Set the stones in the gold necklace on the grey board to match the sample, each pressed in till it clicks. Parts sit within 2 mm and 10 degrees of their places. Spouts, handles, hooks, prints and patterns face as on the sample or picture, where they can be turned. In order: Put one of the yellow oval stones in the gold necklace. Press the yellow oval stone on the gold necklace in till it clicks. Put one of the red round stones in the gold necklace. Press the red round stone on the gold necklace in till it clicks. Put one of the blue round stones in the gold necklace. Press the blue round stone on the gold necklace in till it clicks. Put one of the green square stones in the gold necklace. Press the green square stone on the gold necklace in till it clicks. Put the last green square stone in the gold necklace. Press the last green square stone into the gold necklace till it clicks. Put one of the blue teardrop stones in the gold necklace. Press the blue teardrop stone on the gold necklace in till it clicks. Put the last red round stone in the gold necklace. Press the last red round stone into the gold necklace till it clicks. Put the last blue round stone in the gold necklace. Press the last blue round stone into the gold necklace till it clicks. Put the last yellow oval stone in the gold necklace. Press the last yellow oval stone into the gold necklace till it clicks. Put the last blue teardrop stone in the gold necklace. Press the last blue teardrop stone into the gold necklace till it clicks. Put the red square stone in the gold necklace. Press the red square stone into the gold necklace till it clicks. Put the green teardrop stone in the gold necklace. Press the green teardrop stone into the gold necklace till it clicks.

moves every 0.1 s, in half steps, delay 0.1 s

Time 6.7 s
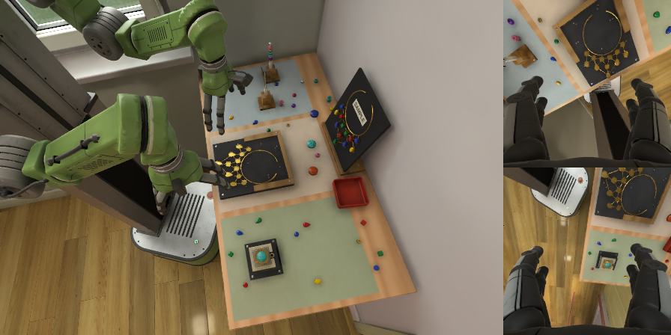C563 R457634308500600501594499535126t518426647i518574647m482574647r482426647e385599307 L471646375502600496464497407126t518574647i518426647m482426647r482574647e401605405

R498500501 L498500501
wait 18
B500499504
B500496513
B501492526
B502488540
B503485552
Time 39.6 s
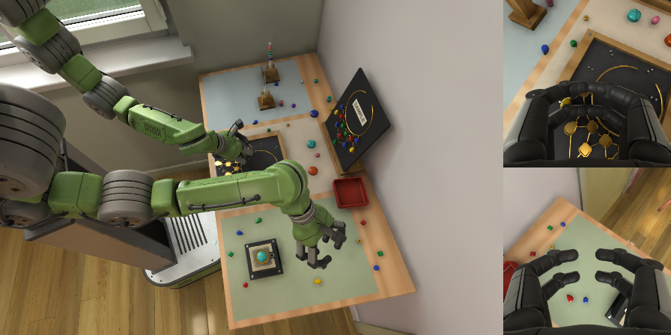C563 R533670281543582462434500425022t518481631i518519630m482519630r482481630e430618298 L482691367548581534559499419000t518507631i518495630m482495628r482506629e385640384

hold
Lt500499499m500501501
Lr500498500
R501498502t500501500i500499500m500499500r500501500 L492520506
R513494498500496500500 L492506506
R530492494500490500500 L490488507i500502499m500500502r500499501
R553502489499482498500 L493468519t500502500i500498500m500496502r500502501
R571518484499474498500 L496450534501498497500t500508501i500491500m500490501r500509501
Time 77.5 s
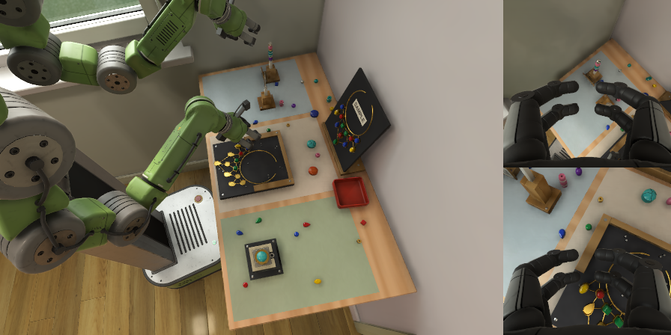C563 R484685381540586532562500422020t518482630i518518631m482518631r482482631e418637296 L484636437530582549585500448022t518519630i518481631m482481631r482519631e399623392

R526512581494500506500
R520516566496500505500
R512518543498500504500
R507516524
hold
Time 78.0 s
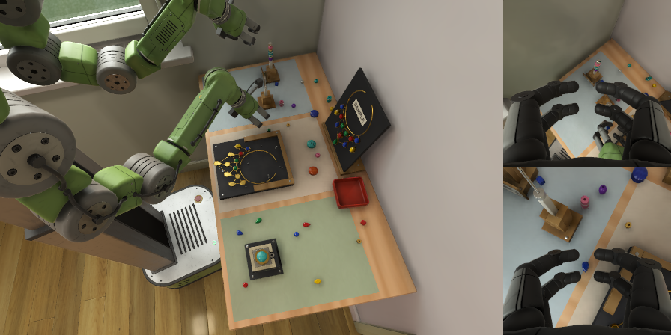C563 R491689401535590527562499422019t518483630i518517631m482517631r482483631e430635317 L484636437530582549585500448022t518519630i518481631m482481631r482519631e399623392

R500502500
hold
hold
hold
hold
R497512495500498500500
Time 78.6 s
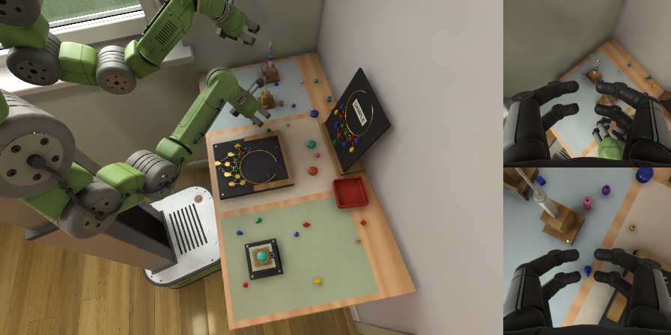C563 R491690402534590527562500422019t518483630i518517631m482517631r482483631e431635318 L483636437530582549585500448022t518519630i518481631m482481631r482519631e399623392

R496524493
R496528493500498500500
R497520499t500502500i500497500m500497500r500503500
R497516499t500505500i500495500m500495500r500505500
R499510498i500495500m500495500r500505500
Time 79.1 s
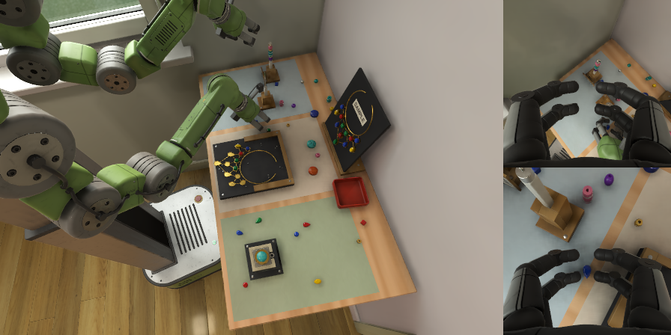C563 R490696401534590527563500423018t518483630i518517631m482517631r482483631e430636318 L483636437530582549585500448022t518519630i518481631m482481631r482519631e399623392

R499506498t500504500i500495500m500495500r500505500
R499502498t500503500i500495500m500495500r500505500
Rt500503500i500495500m500498500r500502500
Rt500504500i500495500m500500499r500500499
Rt500504500i500495500m500500499r500500499
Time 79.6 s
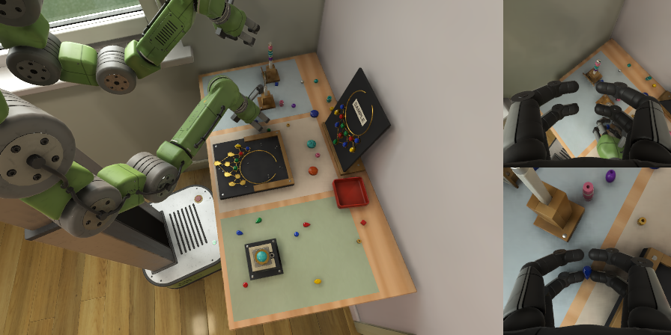C563 R490697402534590528563500423004t518489631i518509631m482512632r482488631e430636318 L483636437530582549585500448022t518519630i518481631m482481631r482519631e399623392

Rt500504500
Rt500504500
Rt500500499i500497498m500497499r500503499
Rt500500498i500496497
Rt500501498i500495497m500495498r500505498
R498498497501502502500
R497488495503508505500
